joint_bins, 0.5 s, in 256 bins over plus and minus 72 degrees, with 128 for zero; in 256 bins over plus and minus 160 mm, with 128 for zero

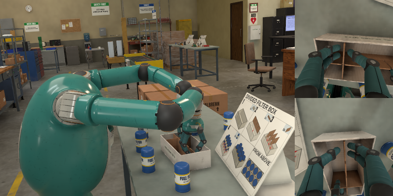R joints 84 53 -68 97 90 -90 -124, 467 -150 68, -6 1 -100, -99 -10 5, 17, tips 0 -18 145, 12 16 146, -12 16 146. L joints 101 30 -85 81 -85 84 -12, 480 9 70, 0 8 -100, 11 -99 -8, 16, tips 0 17 145, 12 -16 146, -12 -16 147. Torso joints 476. Base. Camera 120 -1267 576, 15 96 -23, 98 -17 -7

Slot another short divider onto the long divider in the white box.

141 132 134 128 137 118 131 35 128 128 128 128 128 128 128 128 128 137 138 134 132 139 140 141 45 128 131 128 128 126 128 128 126 128 128 128 128 128
